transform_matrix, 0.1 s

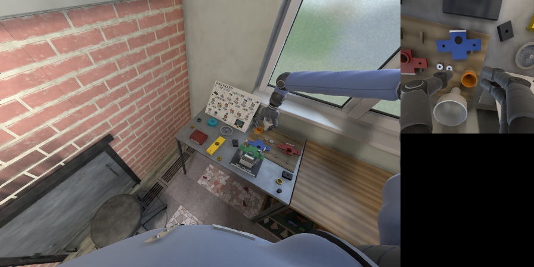R 824 -429 930, -1 2 -100, 46 89 1, 61, tips 0 -42 177, 15 41 178, -15 41 178. Base. Head 2 50. Camera 135 -5 1671, 64 3 -77, 4 -100 -1
matrix: -0.886 0.463 -0.013 0.824 0.463 0.886 0.016 -0.429 0.019 0.008 -1.000 0.930; gripper: 0.061; thumb: 0.000 -0.042 0.177; index: 0.015 0.041 0.178; middle: -0.015 0.041 0.178
base: 0.000 0.000 0.000
head: 0.036 0.873

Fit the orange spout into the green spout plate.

matrix: -0.883 0.469 0.002 0.858 0.469 0.883 0.003 -0.437 0.000 0.004 -1.000 0.902; thumb: 0.000 -0.043 0.177
